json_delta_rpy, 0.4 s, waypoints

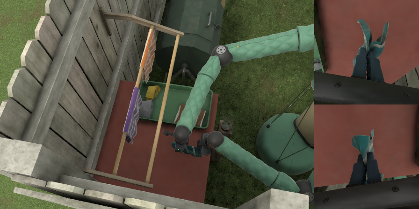R 985 -152 172, 6 -4 -100, -54 -84 0, 5. L 892 -89 175, 28 -21 -94, 54 84 -2, 4. Base. Camera 1178 288 1820, -10 -40 -91, -91 41 -8

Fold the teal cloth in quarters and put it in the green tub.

{"right": {"position": {"x": -0.5, "y": -2.3, "z": 7.0}, "rotation": {"roll": -0.2, "pitch": 0.0, "yaw": -0.1}, "grip": 0.06}, "left": {"position": {"x": -0.5, "y": -1.2, "z": 8.9}, "rotation": {"roll": 0.5, "pitch": 0.3, "yaw": 0.0}, "grip": 0.01}}
